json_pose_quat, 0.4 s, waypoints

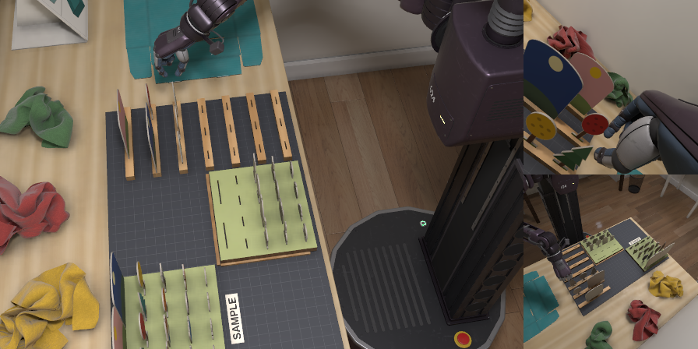R 610 -269 154, 8 0 -100, 100 -1 8, 7, tips 12 25 104, 13 53 105, 6 37 62, -8 34 55, -18 33 50. Base. Camera 571 720 1206, -9 -55 -83, -99 16 0
{"arm": {"position": [0.610, -0.269, 0.154], "rotation": [0.028, 0.710, 0.703, 0.025], "gripper": 0.007, "thumb": [0.012, 0.025, 0.104], "index": [0.013, 0.053, 0.105], "middle": [0.006, 0.037, 0.062], "ring": [-0.008, 0.034, 0.055], "little": [-0.018, 0.033, 0.050]}, "base": [0.000, 0.000, 0.000]}

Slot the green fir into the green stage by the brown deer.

{"arm": {"position": [0.610, -0.268, 0.105], "rotation": [0.025, 0.710, 0.703, 0.023], "thumb": [0.012, 0.025, 0.105], "middle": [0.005, 0.037, 0.062]}}
